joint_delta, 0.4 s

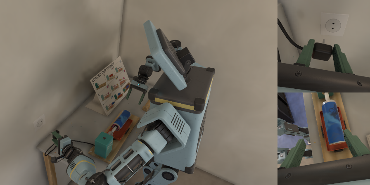R joints 110 63 -116 140 93 -37 -20, 287 -120 225, 1 65 -76, 100 -2 0, 80. L joints 48 59 -73 94 -75 -29 42, 566 309 130, 95 -31 -8, 2 -18 98, 39. Torso joints 505. Base. Camera -65 911 1135, 24 -76 -61, -90 -40 14

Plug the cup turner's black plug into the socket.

R500500500502498500502500 L555428490362333508772461 B500500500
